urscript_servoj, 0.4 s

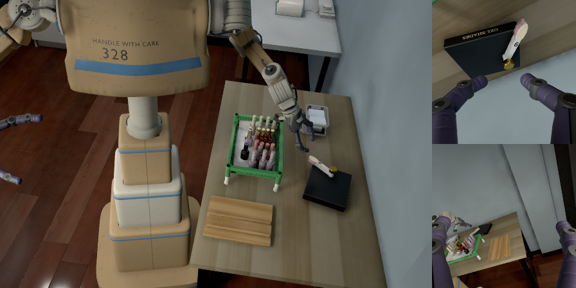R joints 34 49 -3 87 -78 38 154, 427 -247 478, 23 97 -7, 87 -24 -43, 126, tips 0 -74 146, 0 74 147. L joints -48 15 34 127 -13 -67 -35, 135 573 163, 21 53 -82, -79 58 17, 40, tips 0 29 146, 0 -28 147. Torso joints 634. Base. Camera 1113 33 1123, -71 15 -69, 14 99 7
servoj([0.5921, 0.8515, -0.0545, 1.5192, -1.3629, 0.6640, 2.6832]) # right
rq_move(0) # right
set_thumb([0.000, -0.074, 0.146]) # right
set_index([0.000, 0.074, 0.147]) # right
servoj([-0.8444, 0.2677, 0.5959, 2.2172, -0.2197, -1.1770, -0.6144]) # left
rq_move(174) # left
set_thumb([0.000, 0.029, 0.146]) # left
set_index([0.000, -0.028, 0.147]) # left
set_torso([0.634])
set_base([0.000, 0.000, 0.0000])

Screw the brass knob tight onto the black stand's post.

halt
